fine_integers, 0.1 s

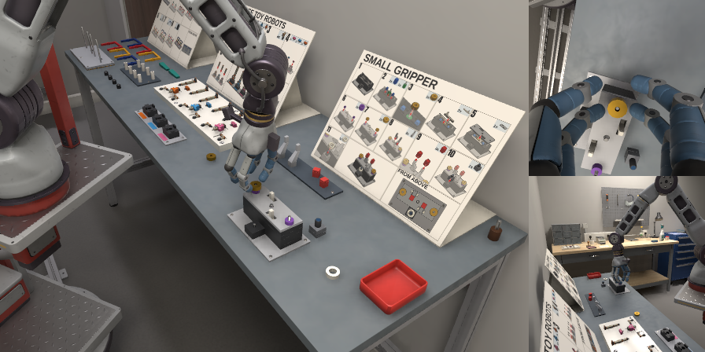R 681 218 89, -18 5 -98, 26 97 0, 31, tips 19 -23 146, 18 24 146, -18 23 146, -18 -23 146. Camera 1030 -471 619, -34 75 -56, 91 41 0
68086,21835,8900,-3836,-29332,-347,3060,1865,-2305,14646,1842,2355,14643,-1842,2256,14639,-1842,-2263,14639

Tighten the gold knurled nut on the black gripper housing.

67927,21180,8876,2902,-29179,289,3098,1860,-2256,14669,1842,2393,14628,-1842,2275,14645,-1842,-2296,14648
